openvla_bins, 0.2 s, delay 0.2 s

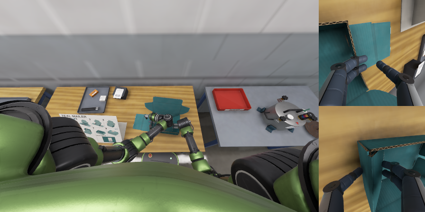R 158 190 955, -33 24 91, -93 -21 -29, 42, tips 0 -29 145, 12 30 146, -12 31 146. L -95 118 948, -45 22 87, -80 -53 -28, 20, tips 0 19 145, 12 -18 146, -12 -18 146. Base. Camera 983, 0 -46 -89

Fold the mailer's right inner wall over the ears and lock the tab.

130 129 129 127 132 127 55 128 131 128 128 126 128 128 125 128 128 128 128 128 128 128 50 128 128 128 128 128 128 128 128 128 128 128 128
